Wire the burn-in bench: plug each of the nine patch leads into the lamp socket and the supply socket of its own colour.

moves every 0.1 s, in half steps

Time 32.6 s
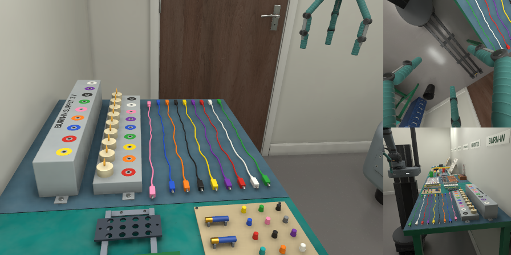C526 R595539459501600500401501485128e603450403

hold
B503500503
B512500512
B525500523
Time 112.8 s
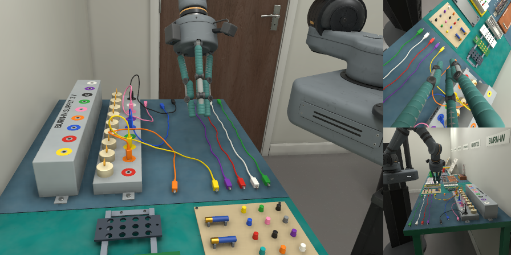C526 R512568407512581443507442419022e541461444

R567554506443498497500
R558570501445498498500
R547582497449498498500
R533586493458498498500
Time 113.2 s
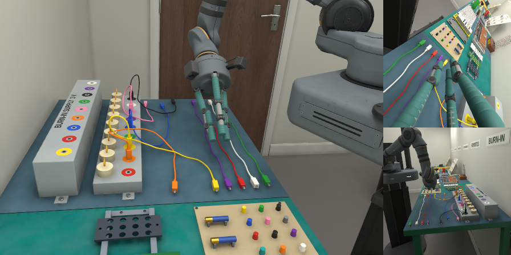C526 R524583407515552416507415449022e531484461

R519578490470500500500
R510556489484500501500
R505528496
R503508499500500500500
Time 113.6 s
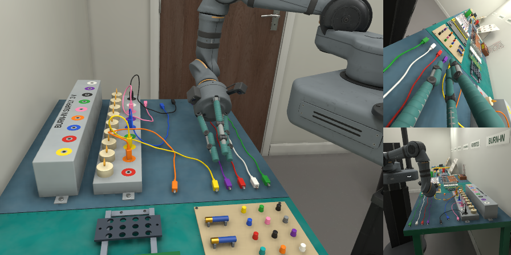C526 R525593405515542410507409459022e525504467

hold
R500500500
R500502491502500501496
R506506472
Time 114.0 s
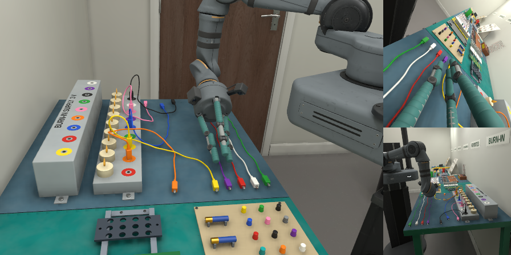C526 R525593405515542411507409459021e525504466

R509512457
R507518461
R505522473
R503524486
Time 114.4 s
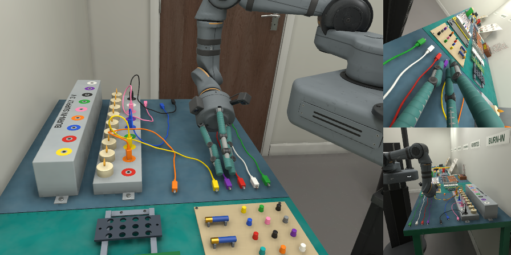C526 R527597396515542411507409458018e523507461

R503520490
R501510489
R502502488
R503502481
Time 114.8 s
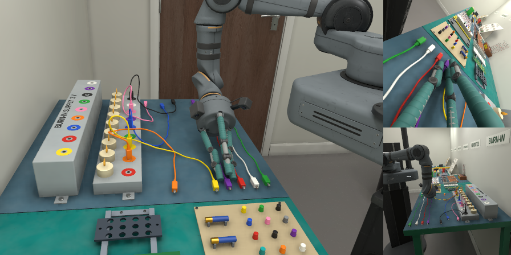C526 R528599394515542411507409458018e522509459

R502502483
R501502489
hold
hold
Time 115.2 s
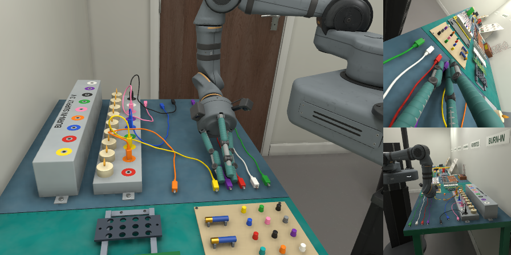C526 R528599393515542411507409458018e521509457

hold
R499504497500500500482
hold
hold
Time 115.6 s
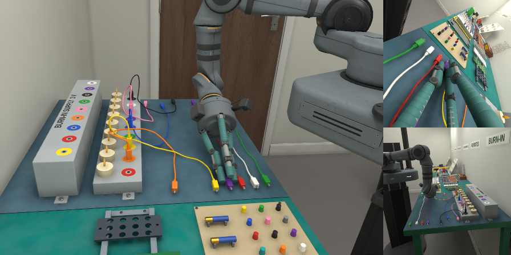C526 R528599393516542411507409458015e521509457

hold
hold
hold
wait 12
R497498501502500501500
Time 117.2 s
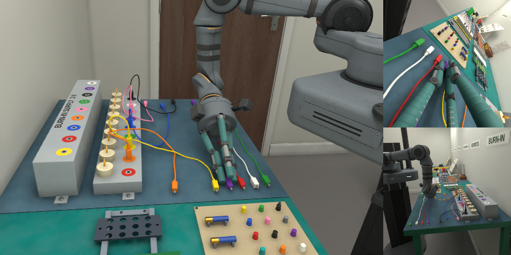C526 R528599393516542411507409458014e521509457

R492468511509498500500
R488432527518494500500
R479410543530490500500
R468404553538488500500
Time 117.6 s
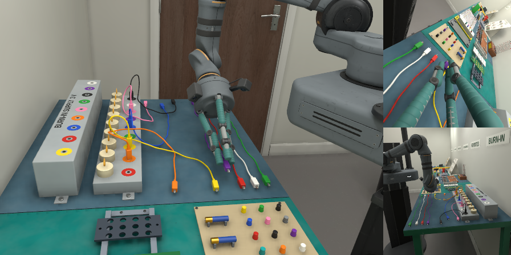C526 R525587398518554418509416447014e525490456

R454412562545486501500
R445426566548486503500
R439446569549486506500
R433460571550488508500
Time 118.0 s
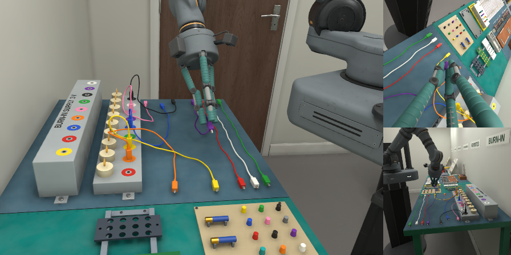C526 R516572410522576439516436425014e534467448

R430474569551488511500
R428484568552488514500
R428494568552488516500
R425500569551490520500
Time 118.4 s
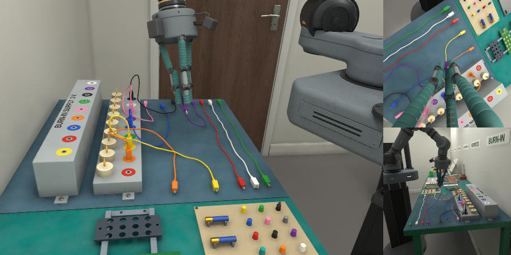C526 R499567427518596477529473408014e534462441

R423508568550490522500e490504468
R421512569550490524500
R418520570550490526500
R413528567547490527500
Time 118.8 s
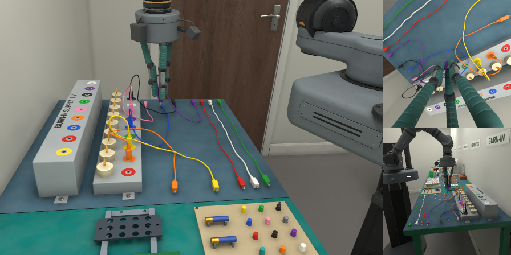C526 R483570441502599513537511408014e531464434

R413542558542492527500
R418554545536492526500
R433556524526492518500
R454548510514496512500
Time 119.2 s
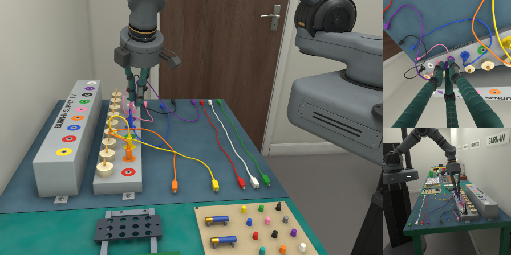C526 R467580451486592536538539416014e521473429

R474528502506498506500
R492510503
hold
hold
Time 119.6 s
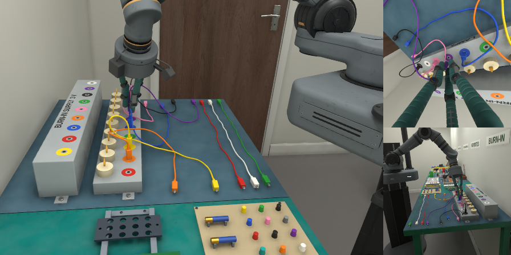C526 R463583451483591539538542418014e519476428

hold
hold
hold
R501510503502500501500
R503520504
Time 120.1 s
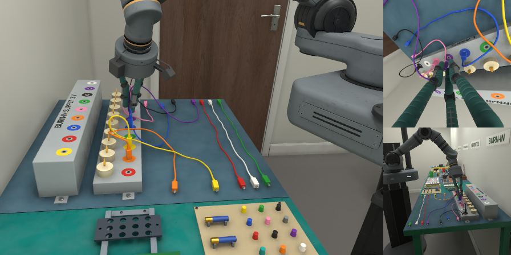C526 R463584451483590539538543418014e519477428

R502524501
R500520500
R500518500499500502500
R500520500
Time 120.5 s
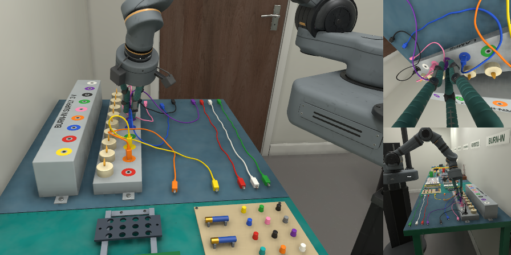C526 R464588451482590540538543418014e518480428

R500524500
R499526502
R499524502
hold
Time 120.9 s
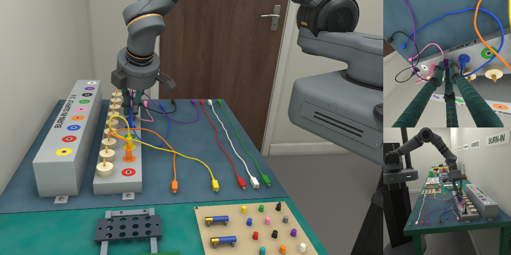C526 R464590451481590540537544418014e517481427

hold
hold
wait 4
R499508502
R499500502
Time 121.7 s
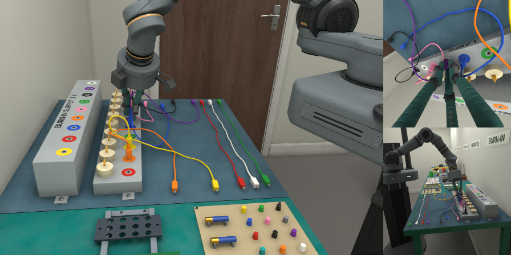C526 R464590451482590540537544418014e517481427

hold
R500498500
hold
hold
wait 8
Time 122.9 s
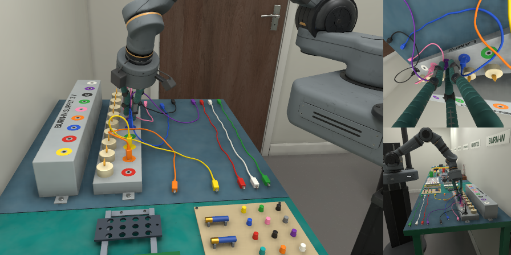C526 R464590451482590539538543418014e517480428

hold
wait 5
R500500500500500500510
R500500500500500500507
hold
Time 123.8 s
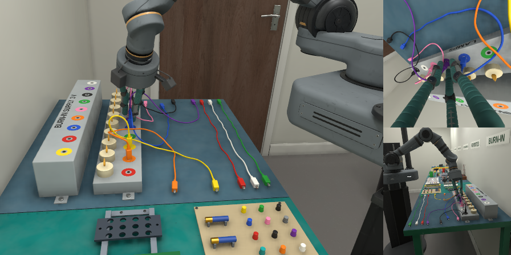C526 R464590451482590539538543418021e517480428

hold
R503488495
R510456481
R517424468503496495500
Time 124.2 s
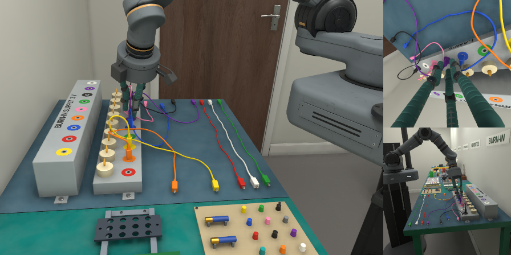C526 R465584449482590539538543418021e519477427

R521412461510484481500
R525420470517472464500
R537442495521464452500
R549462519524460447500
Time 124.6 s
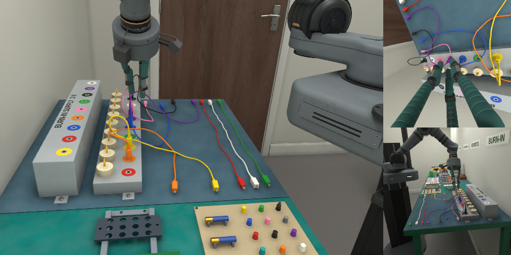C526 R471568445496588547565538434021e521469420

R555476538522458446500
R555486542518456444500
R551492545516456445500
R549496544514454444500
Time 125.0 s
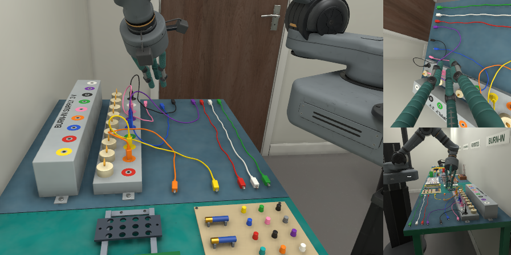C526 R483565454512579559593512464021e518469418

R548496546512454443500
R548496546509452444500
R549498548507452443500
R549500548505452444500
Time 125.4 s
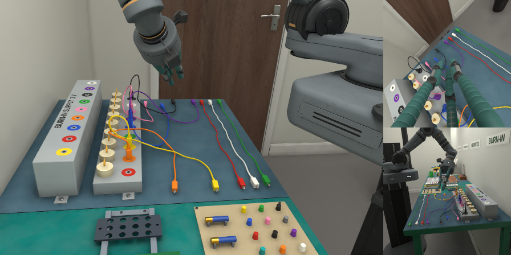C526 R493565464520568570596472499021e517470418

R549502548504450446500
R550504551504450446500
R552510552504448446500
R549516553505448448500
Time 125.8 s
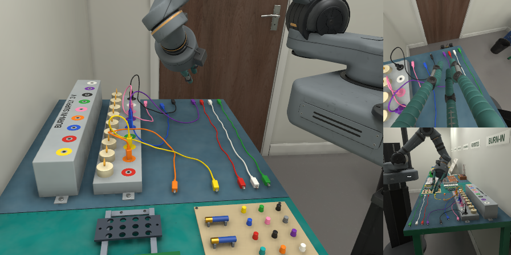C526 R504566475517558579571437531021e517470420

R551524554506446451500
R550532556506446454500
R545544556508446455500
R537558554511446458500
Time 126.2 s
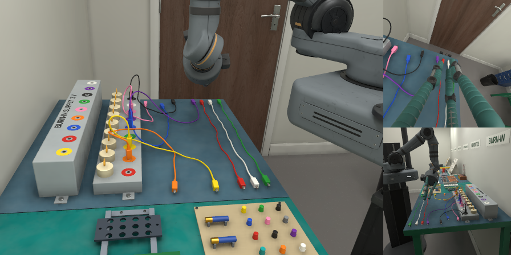C526 R514575487502550587528417547021e516477423

R529572547513448462500e485600508
R522578539514454469500e487614507
R513574527511464479500
R503560515507476488500
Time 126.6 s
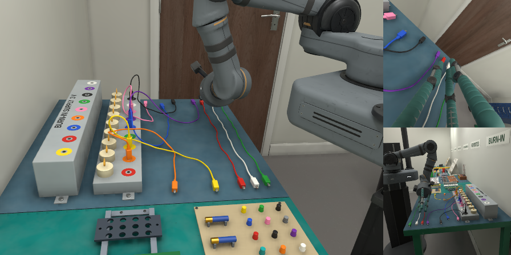C526 R518591494484543589495410543021e513500424

R500532504
R500508500501498498500
hold
hold
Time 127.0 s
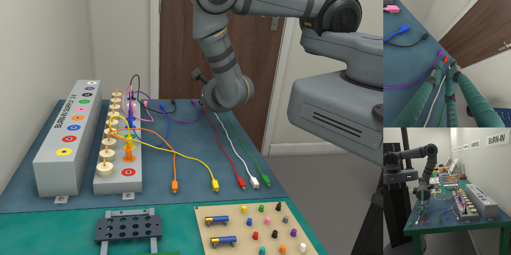C526 R518593494483542589493409542021e512506424

hold
R494504524498500499497
R493508544
R494514546500502500500
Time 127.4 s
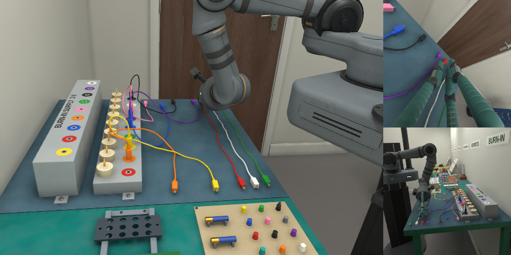C526 R517594500483543589493410543018e513505431

R494520533
R496522520
R499520511
R499512511
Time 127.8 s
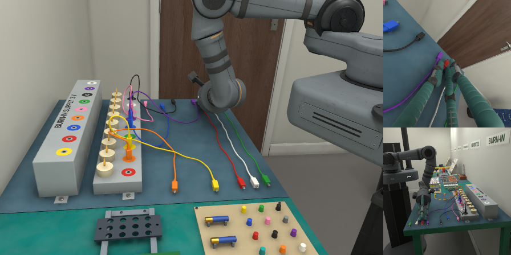C526 R516599504484543589493410542018e513510437

R498504512
R499500515
R497500514
hold
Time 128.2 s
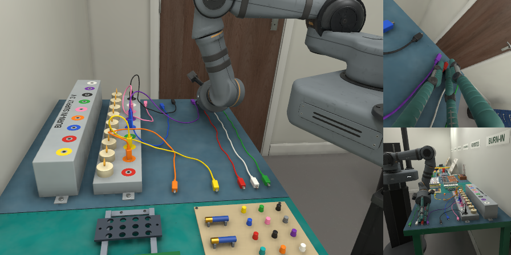C526 R516599507484543589493410542018e514510441

R499500502
R500500500
hold
R500500500500500500481
R500502500
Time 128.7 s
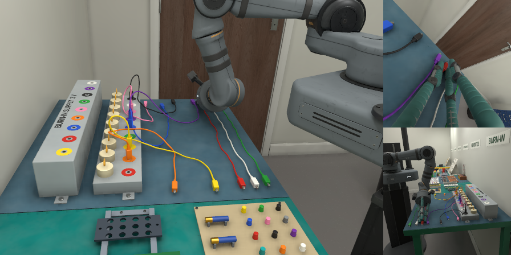C526 R516599507484543589493410542017e514510441

R500504500
hold
hold
hold
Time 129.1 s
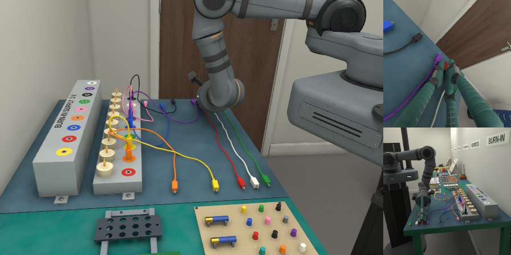C526 R516599507484543589493409542014e514510441

hold
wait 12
R500466482494504508500
R501428460487508520500
R497410433481514531500
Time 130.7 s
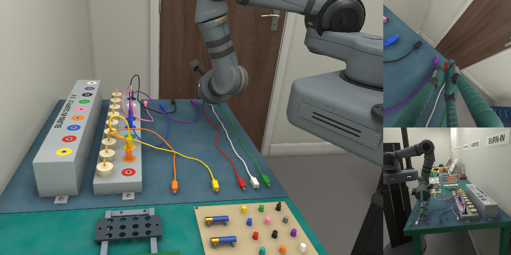C526 R516589502482547587504412548014e515500438

R494412418477518540500e566370435
R486424402472524544500
R484438392468528549500
R478454382464532551500
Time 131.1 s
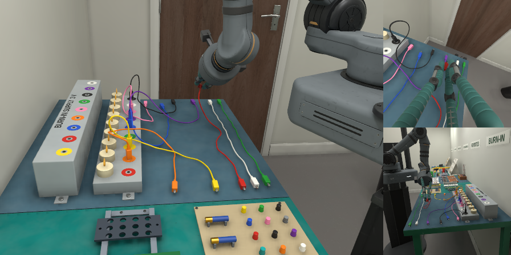C526 R513574480479558579540432561014e529475424

R475466380462534550500
R474476382460536549500
R473482384459538548500
R471490383458540546500
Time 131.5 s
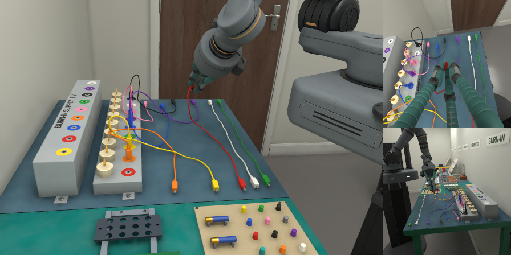C526 R507569456475570567575471559014e541461416

R470494385459542544500
R470498385458544541500
R469500384456546540500
R466504380455546538500e536520496
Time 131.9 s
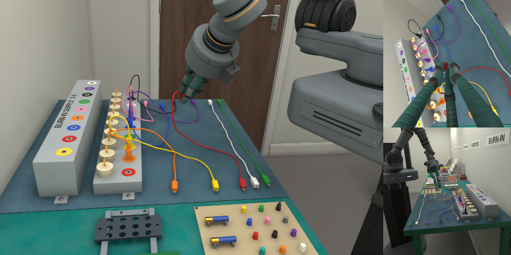C526 R501568431471580553594512533014e545458411

R464506379455546535500
R464508379453548534500
R455512375455548530500
R448518375457546525500
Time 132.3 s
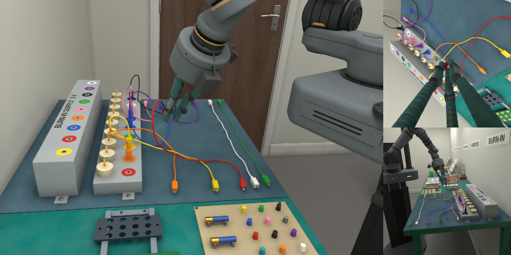C526 R493570409468586539593536496014e547463407

R447524382461542522500
R444534400463538519500
R440546421469532515500
R443552454478520511500
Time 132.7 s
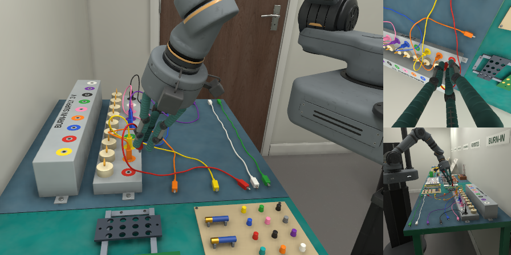C526 R480578386465590525580543458014e540472399

R454548485487510507500
R475528500494504503500
R492510503
hold
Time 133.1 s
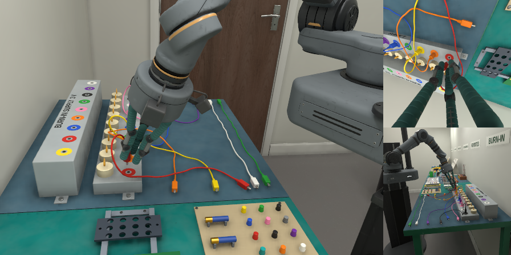C526 R475584386464590523578543454014e535477398

R500500500500500500500
hold
hold
hold
R502512501
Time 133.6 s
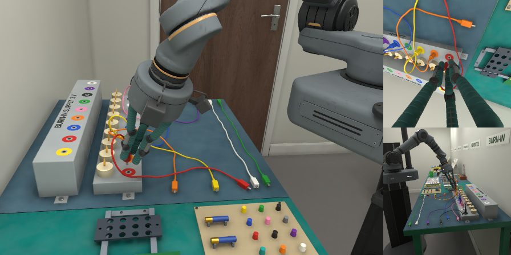C526 R475584386464590523578543454014e535477398

R502526501499500502500
R502528501
R502522501
R500518500
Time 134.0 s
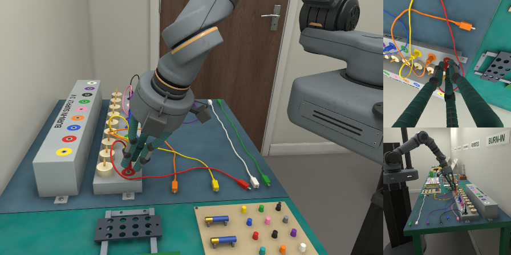C526 R476589386463590523577543454014e535481397

R500520500
R500524500
R500526500
hold
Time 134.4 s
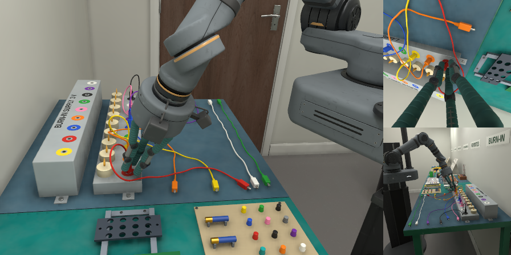C526 R476591386462590523577544454014e535483396

hold
hold
hold
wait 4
R499508502
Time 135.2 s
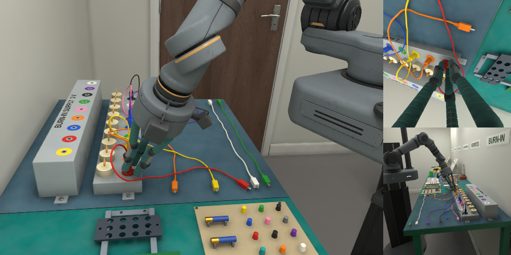C526 R476591386462590523577544454014e535483396

R499500502
R499498502
hold
hold
hold
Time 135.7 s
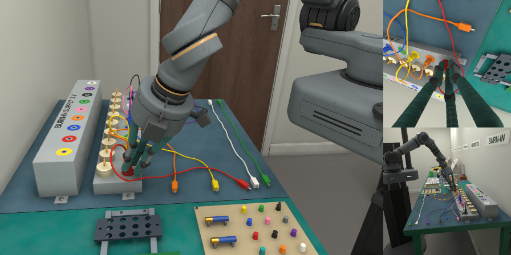C526 R476591386464590522578543454014e534482397

hold
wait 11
R499498502500500500510
R499498502500500500507
hold
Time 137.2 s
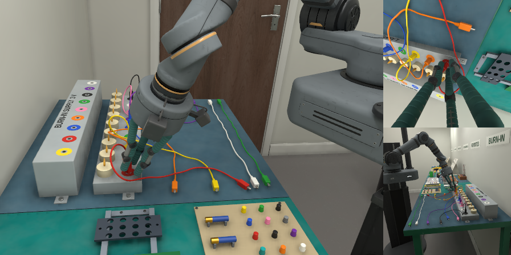C526 R476590386464591522578542453020e534482397

hold
R507488495
R521452486
R537418481496502495500
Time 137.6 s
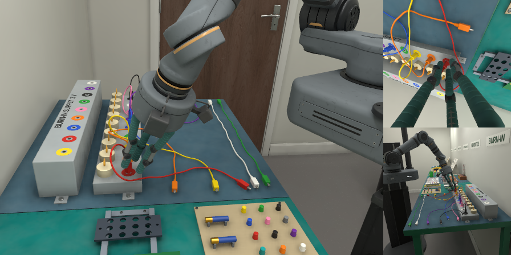C526 R477586385464590522578543454021e536478397

R549400480482510486500
R557408494469516477500
R571436515460520468500e535440584
R580462533457522466500
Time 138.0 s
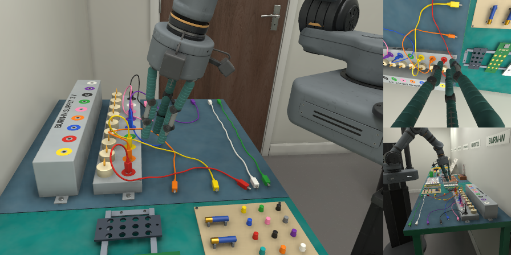C526 R490568384478597507577521440021e544463409

R581478540455524465500
R577486543455526465500
R572492543453526464500
R573496545452526466500
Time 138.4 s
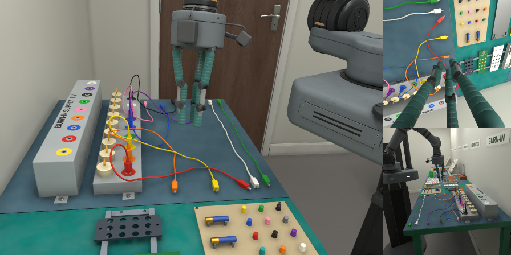C526 R507564393501597477565482426021e551458427

R574500548454528467500
R574508548454528467500
R575516546453526469500
R576530545452526470500
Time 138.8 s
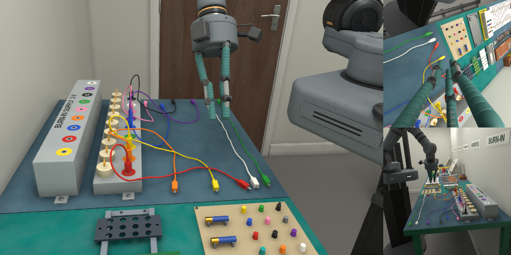C526 R523566403514582444541444428021e552462444

R576550540452526470500
R570568530454524471500
R554586517458522476500
R538592504465518481500
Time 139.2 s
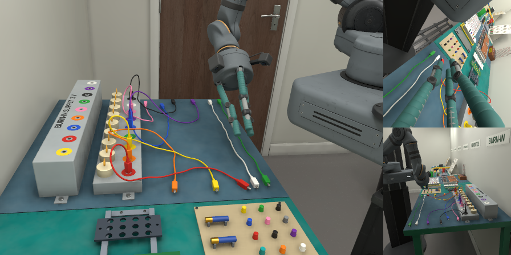C526 R538580409515554417515416448021e544484464

R522584496475512487500
R513562493486506493500
R506530494
R501508498e506506497
